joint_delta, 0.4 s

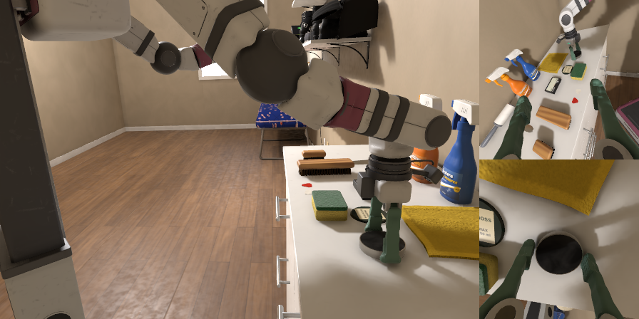R joints 11 42 51 -135 72 -158, 365 -451 19, 0 1 -100, -71 -70 0, 81. L joints 48 -3 62 64 -90 99, 528 -62 244, -9 -88 -46, -97 19 -16, 100. Torso joints 937. Camera -143 -698 329, 60 75 -29, 77 -63 -4

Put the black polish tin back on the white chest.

R494509524505516511507 L499500501500500501500
